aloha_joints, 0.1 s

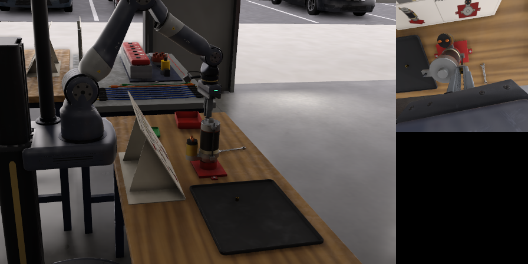R joints -6 39 85 0 57 -2, 526 45 212, -1 0 -100, -14 99 0, 9. Torso joints 587. Base. Camera 40 -1538 783, 26 90 -36, 97 -26 4
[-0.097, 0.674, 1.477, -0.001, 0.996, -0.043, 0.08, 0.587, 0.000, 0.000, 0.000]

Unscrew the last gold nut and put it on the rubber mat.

[-0.097, 0.671, 1.481, -0.001, 0.992, -0.502, 0.00, 0.587, 0.000, 0.000, 0.000]
